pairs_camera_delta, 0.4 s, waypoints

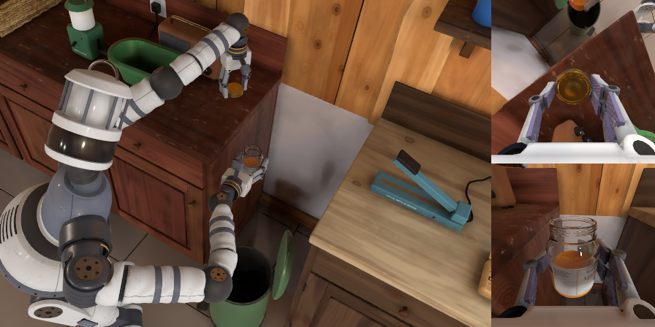R 23 -8 1502, 42 -54 73, 90 37 -24, 70. L -37 -246 1505, -6 65 76, -91 28 -31, 59. Camera 1989, 6 -64 -77

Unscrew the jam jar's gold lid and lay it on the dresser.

R: position x=+4 y=+104 z=+31 rotation rx=-3.2 ry=+4.6 rz=+7.4 grip=-10 | L: position x=-14 y=+15 z=+65 rotation rx=-1.5 ry=+19.6 rz=+23.2 grip=-9
